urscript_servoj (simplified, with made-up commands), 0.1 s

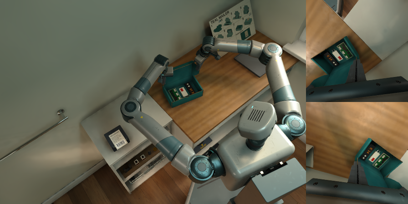R joints 98 27 -92 84 -89 82 32, 730 -124 179, 19 9 -98, -41 91 0, 2. L joints 98 28 -92 85 -90 82 33, 728 132 180, 19 -8 -98, 40 92 0, 2. Torso joints 689. Base. Camera -193 480 1455, 53 -15 -84, -39 -92 -9
right: servoj([1.7131, 0.4774, -1.6125, 1.4590, -1.5601, 1.4306, 0.5597])
right: rq_move(251)
left: servoj([1.7066, 0.4974, -1.6003, 1.4775, -1.5739, 1.4381, 0.5786])
left: rq_move(251)
set_torso([0.689])
set_base([0.000, 0.000, 0.0000])

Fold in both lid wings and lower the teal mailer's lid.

right: servoj([1.7452, 0.4297, -1.6673, 1.5236, -1.6261, 1.4361, 1.0569])
right: rq_move(255)
left: servoj([1.7335, 0.4521, -1.6480, 1.5395, -1.6378, 1.4487, 1.0707])
left: rq_move(255)
set_torso([0.690])
